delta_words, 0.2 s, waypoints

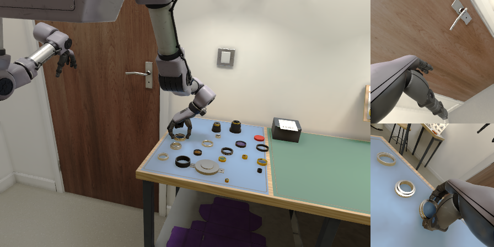R 2 529 1063, 0 100 0, -100 0 4, 52, tips 14 14 124, 24 82 125, 5 81 125, -11 40 62, -27 38 56. L -545 274 1187, -25 94 24, -23 18 -96, 96, tips 15 12 123, 26 -105 124, 5 -106 125, -16 -106 122, -40 -102 103. Base. Camera 544, 2 40 92, 100 -5 0

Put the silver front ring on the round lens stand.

R right 0 close 15t501516498i499491499m500491498r500500497l500500498 B500500500
